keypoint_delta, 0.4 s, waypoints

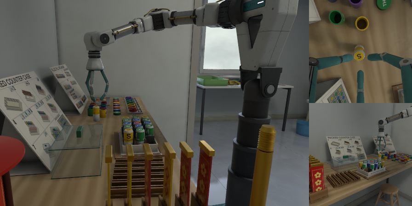R -292 228 1117, 1 100 -1, 83 -1 -56, 37, tips 0 -25 200, 21 12 199, -21 12 199. Base. Camera 349, 0 21 98, 100 -2 0

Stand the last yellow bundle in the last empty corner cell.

R498522503501499499493501504t500499500i501500500m499500500 B500500500
